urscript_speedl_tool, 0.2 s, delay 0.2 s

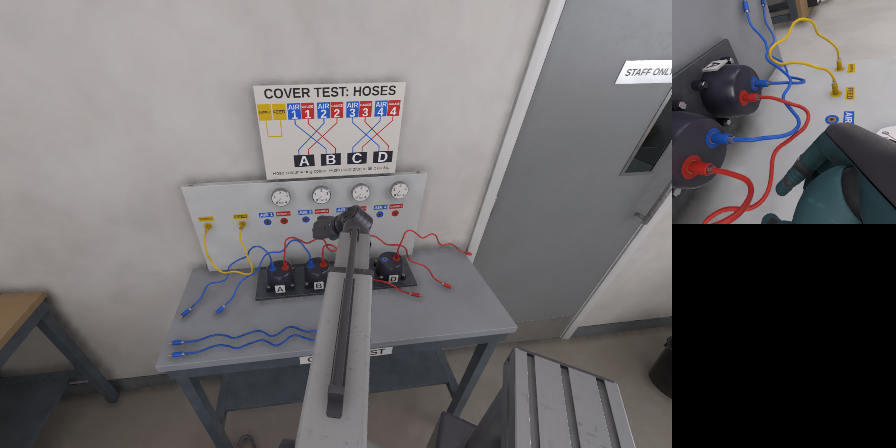R -33 642 827, 10 74 66, -99 4 10, 5, tips 15 30 122, 16 65 123, 6 36 87, -8 31 78, -18 32 70. Base. Head -64 35. Camera 1696, 0 58 82, 100 0 0

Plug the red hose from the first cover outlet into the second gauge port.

speedl(in_tool([0.005, 0.022, 0.017, -0.02, -0.12, -0.44]), a=5)
rq_move(239)
set_thumb([0.000, 0.000, 0.000])
set_index([0.000, 0.000, 0.000])
set_middle([0.000, 0.000, 0.000])
set_ring([0.000, 0.000, 0.000])
set_little([0.000, 0.000, 0.000])
set_base([0.000, 0.000, 0.00])
set_head([0.00, 0.00])
